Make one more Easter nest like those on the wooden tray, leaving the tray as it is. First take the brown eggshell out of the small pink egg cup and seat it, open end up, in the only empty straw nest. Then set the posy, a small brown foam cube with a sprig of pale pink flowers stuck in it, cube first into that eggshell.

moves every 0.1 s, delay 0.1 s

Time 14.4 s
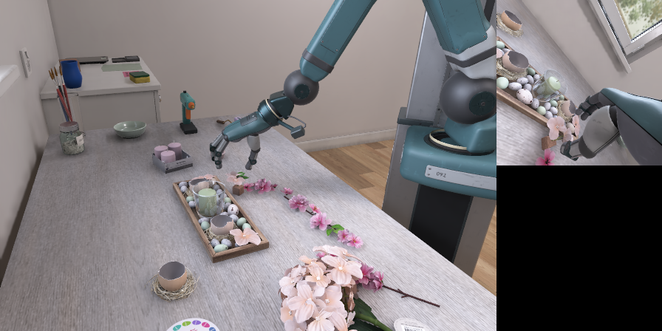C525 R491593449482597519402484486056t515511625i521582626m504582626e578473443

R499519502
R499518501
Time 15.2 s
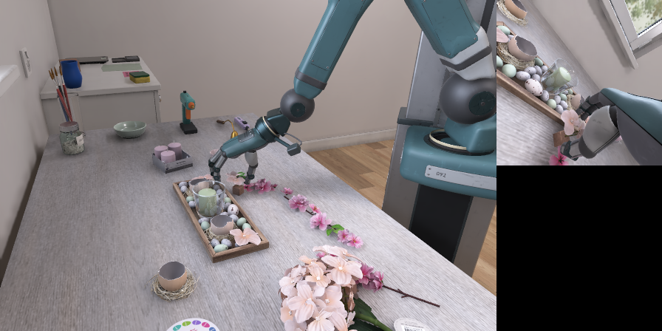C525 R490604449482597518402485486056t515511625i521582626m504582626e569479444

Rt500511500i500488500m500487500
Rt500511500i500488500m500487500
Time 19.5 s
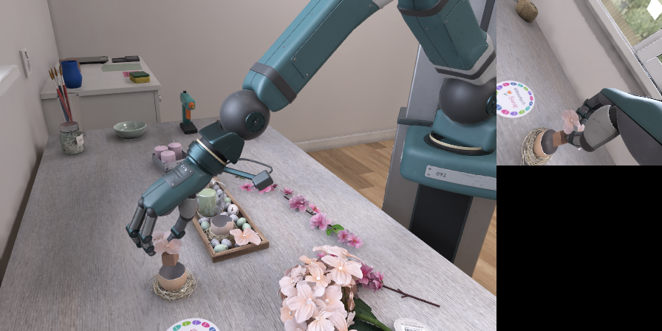C525 R466589366475597507423484439019t515530624i521564625m504563625e562489414

hold
R500507500
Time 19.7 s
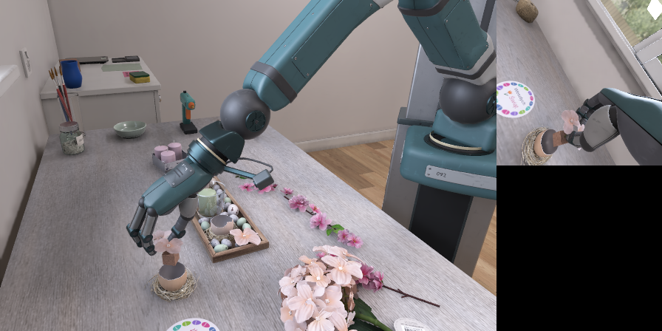C525 R466589366475597507423484439019t515530624i521564625m504563625e562489414

R499513500
R499517499
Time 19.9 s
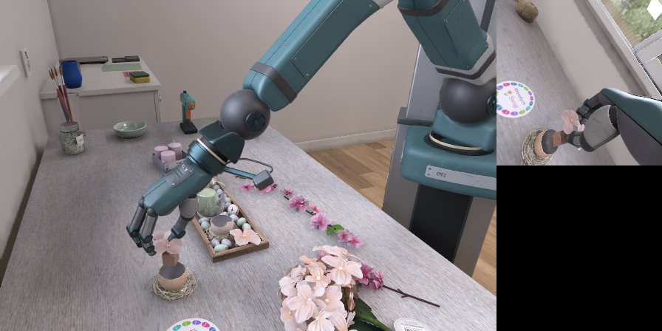C525 R466591366475597507423485439019t515530624i521564625m504563625e561490413

R500517500
R500517500
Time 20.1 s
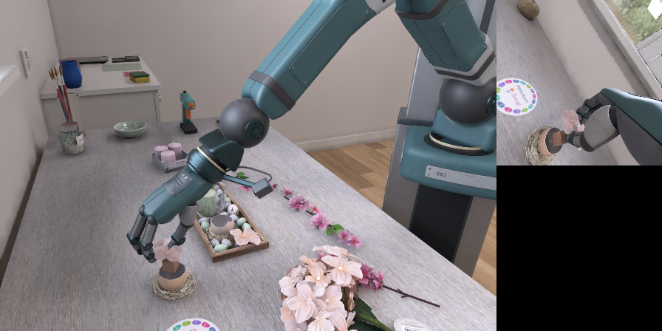C525 R466594366475597507423485439019t515530624i521564625m504563625e560491413

R500516500
R500512500
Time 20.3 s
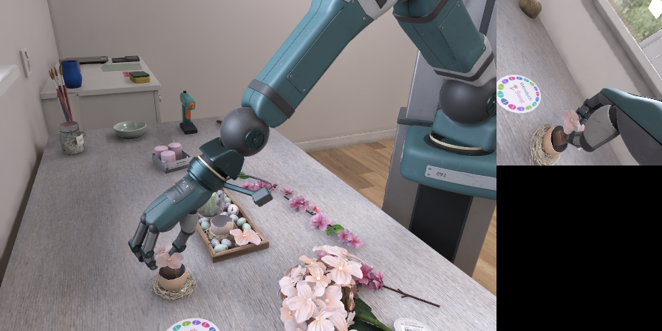C525 R466597366475597507423484439019t515530624i521564625m504563625e559492412

R500508500
hold
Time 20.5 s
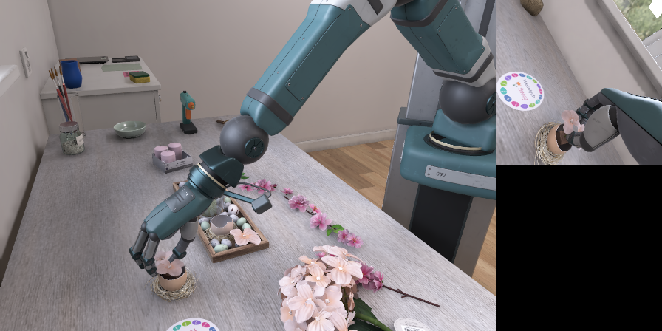C525 R466600366475597507423485439019t515530624i521564625m504563625e558494412

hold
hold
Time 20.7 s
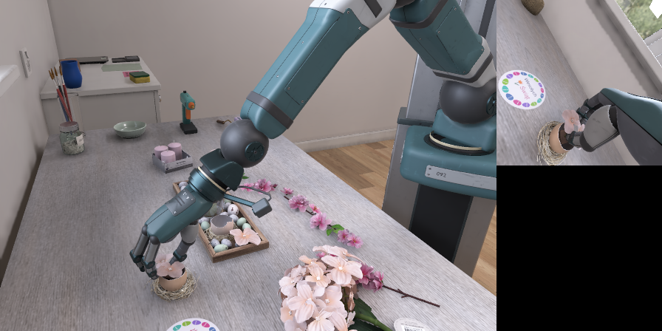C525 R466601366475597507423485439019t515530624i521564625m504563625e557494412

R501501500
R501502500
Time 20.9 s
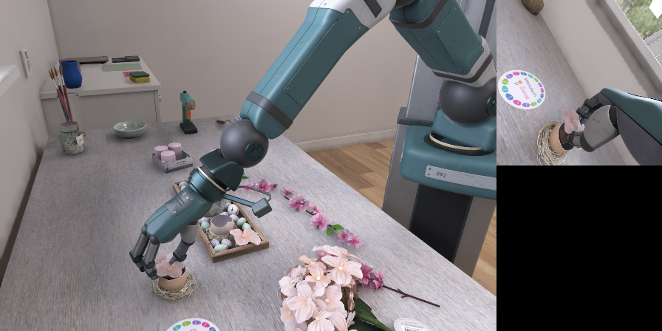C525 R466601366475597507423484439019t515530624i521564625m504563625e557494412

hold
hold
